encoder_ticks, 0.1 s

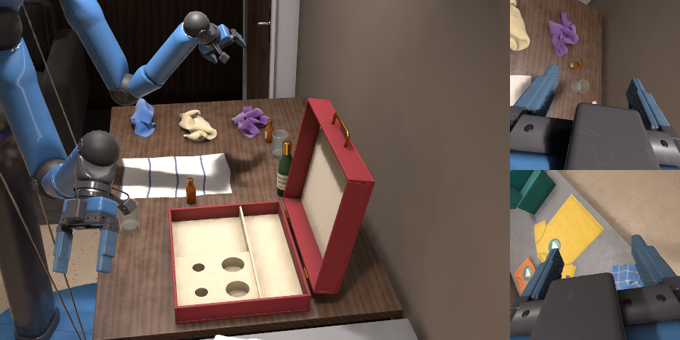R joints 41 25 109 -32 -94 57, 424 -674 399, 5 -75 -66, -91 23 -33, 94. L joints -1 16 125 -52 -108 79, 504 373 409, 27 74 -62, 85 11 51, 94. Torso joints 800. Base. Camera 853 -1522 1172, -11 84 -53, 99 14 1
2516,2335,3286,1680,975,2696,94,2035,2228,3467,1459,815,2951,94,800,0,0,2048

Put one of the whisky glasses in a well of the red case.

2506,2301,3327,1724,967,2617,94,2035,2227,3468,1459,814,2951,94,800,0,0,2048
